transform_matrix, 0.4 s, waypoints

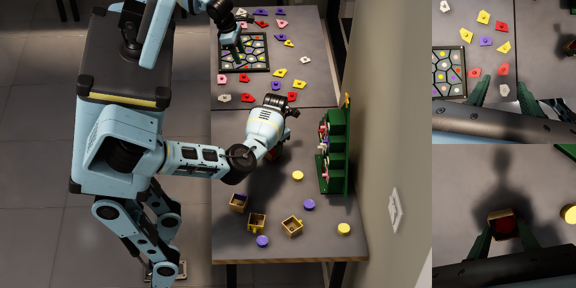R 449 95 36, 0 0 -100, 65 -76 0, 47. L 347 398 202, 33 -9 -94, -25 -97 0, 51. Base. Camera 283 -1342 1639, -1 67 -74, 100 -1 -3
right matrix: 0.759 0.651 0.000 0.449 0.651 -0.759 -0.003 0.095 -0.002 0.002 -1.000 0.036; gripper: 0.047
left matrix: 0.910 -0.255 0.329 0.347 -0.239 -0.967 -0.088 0.398 0.340 0.002 -0.940 0.202; gripper: 0.051
base: 0.000 0.000 0.000

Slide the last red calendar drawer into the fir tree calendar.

right matrix: 0.767 0.642 0.003 0.449 0.642 -0.767 0.003 0.095 0.004 -0.001 -1.000 0.045; gripper: 0.044
left matrix: 0.910 -0.255 0.328 0.346 -0.239 -0.967 -0.088 0.398 0.340 0.002 -0.940 0.202
